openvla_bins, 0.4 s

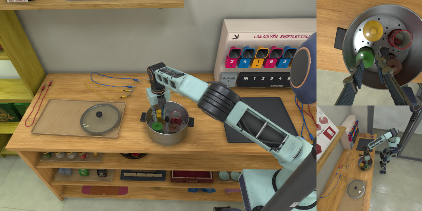R 4 53 1140, 3 68 73, 93 -29 24, 30. Base. Camera 1006, -3 -68 -73

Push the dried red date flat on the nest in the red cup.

153 101 141 127 90 85 55 128 128 128
